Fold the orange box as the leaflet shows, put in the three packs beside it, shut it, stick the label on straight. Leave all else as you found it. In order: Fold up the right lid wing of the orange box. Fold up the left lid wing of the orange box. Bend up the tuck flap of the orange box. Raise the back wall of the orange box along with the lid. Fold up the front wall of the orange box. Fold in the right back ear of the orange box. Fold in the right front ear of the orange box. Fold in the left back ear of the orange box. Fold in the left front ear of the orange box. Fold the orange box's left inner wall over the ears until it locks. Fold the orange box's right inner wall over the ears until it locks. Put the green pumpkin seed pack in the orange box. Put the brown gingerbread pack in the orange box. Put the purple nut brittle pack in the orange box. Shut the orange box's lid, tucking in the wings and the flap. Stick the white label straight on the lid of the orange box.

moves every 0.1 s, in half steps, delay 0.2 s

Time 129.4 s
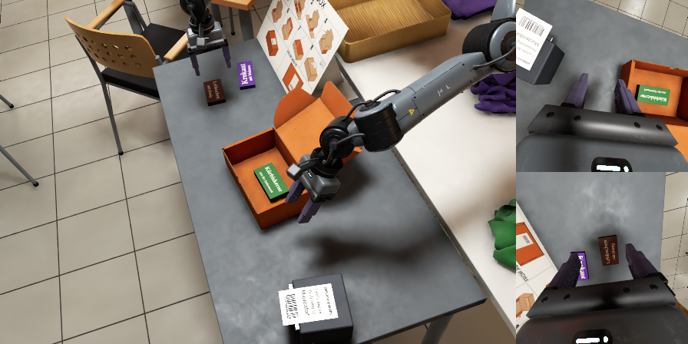C552 R438727527502600491403500475082e451619592 L496728398455587479457500590049e598659443

R491586517
R501560501
R501520499499500501500
hold
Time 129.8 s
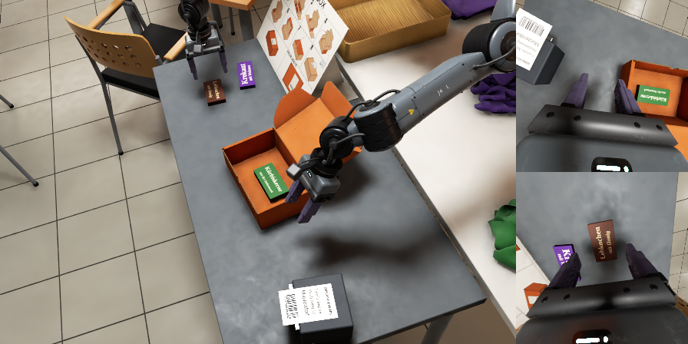C552 R434742536503600491403501477082e452621593 L496728398455587479457500590049e598659443

hold
R500542500
R497580500
R500582500
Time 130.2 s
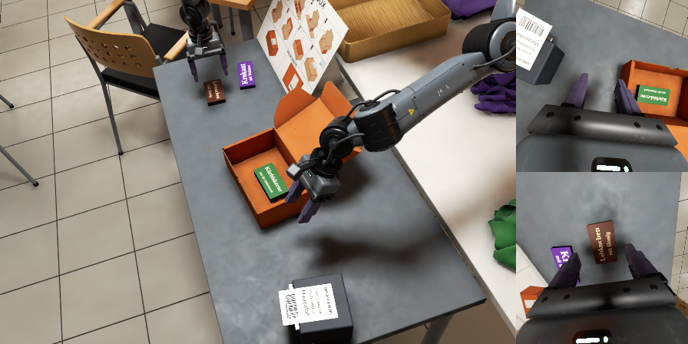C552 R433744535502599490403500477082e452622592 L496728398455587479457500590049e598659443

R499562499
R497534500
hold
R500500500
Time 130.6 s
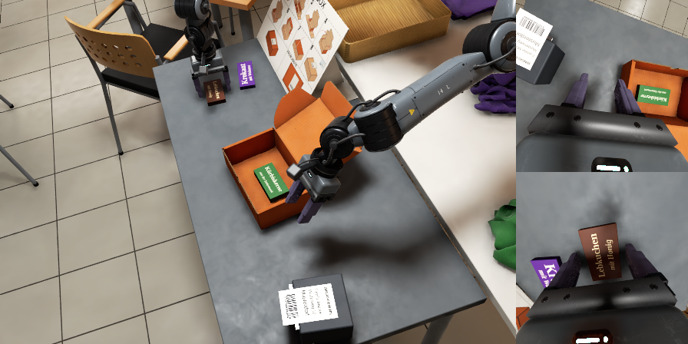C552 R433760535503600490403500477082e451632586 L496728398455587479457500590049e598659443

R500500500500498500497
hold
R500500500500500500500
hold
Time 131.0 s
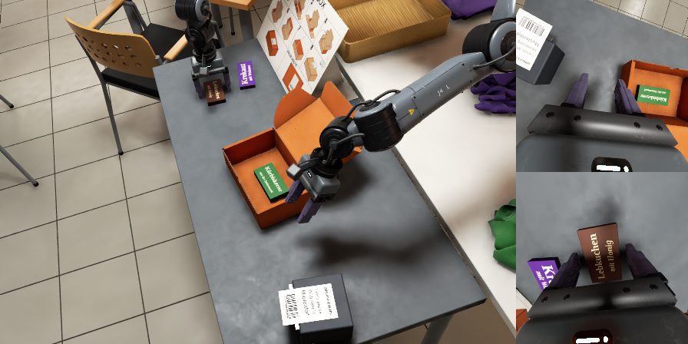C552 R433761536502600490403500476082e451633585 L496728398455587479457500590049e598659443

R500498500500500500497
hold
R499500499500500500497
hold
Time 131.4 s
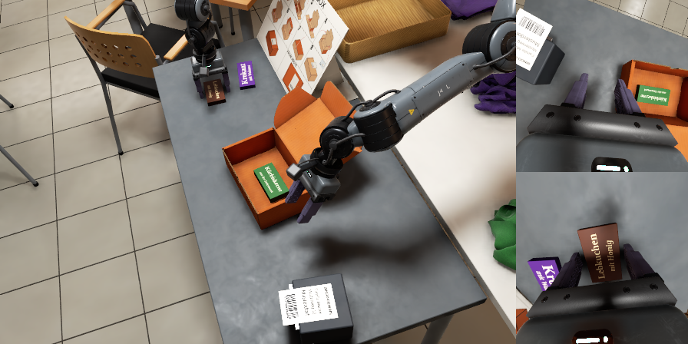C552 R433760536502600490403500476076e451633585 L496728398455587479457500590049e598659443

R500500500500500500497
hold
R500500500500500500497
R500500500
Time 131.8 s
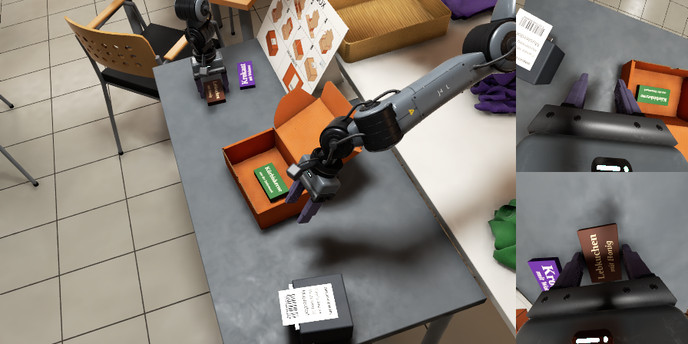C552 R433760535502600490403500476070e451633585 L496728398455587479457500590049e598659443

R500500500500500500497
hold
R500500500500500500497
hold
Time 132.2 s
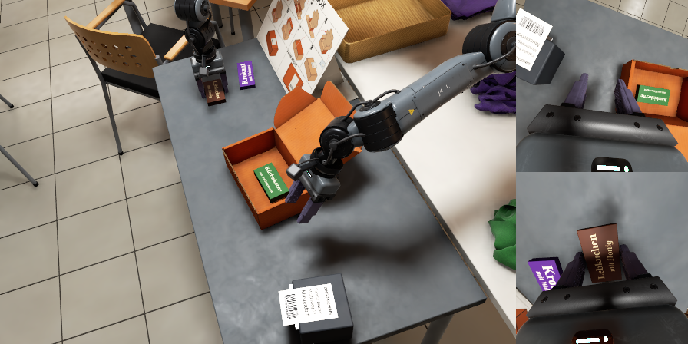C552 R433761535502600490403500476064e451633585 L496728398455587479457500590049e598659443

R500500500500500500497
hold
R500500500500500500497
hold
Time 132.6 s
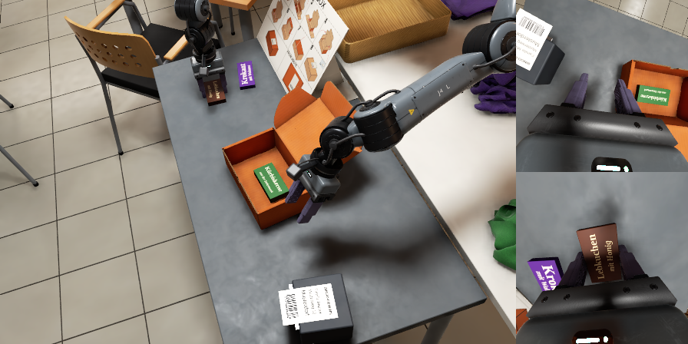C552 R433761535502600490403500476058e451633585 L496728398455587479457500590049e598659443

R500496500500500500497
R500480500
R500464500
R500456500
R499458501
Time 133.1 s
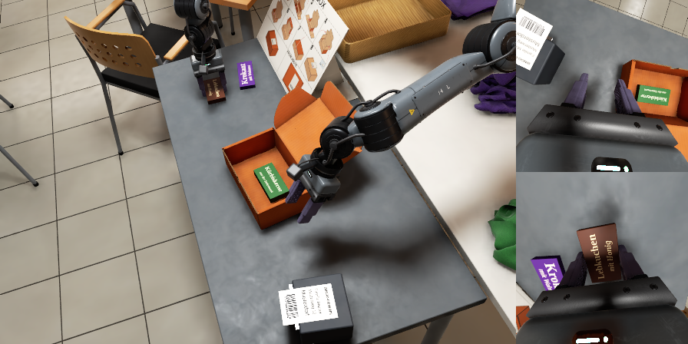C552 R433759535502600490403500476057e451632586 L496728398455587479457500590049e598659443

R500474500
hold
hold
hold
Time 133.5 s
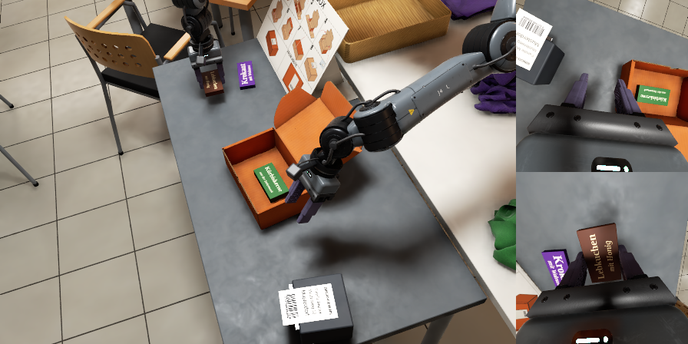C552 R433751536502600490403500476057e451626589 L496728398455587479457500590049e598659443

R499452499
R502408493
R510404473
R526424447500498500500
R541454421500494500500
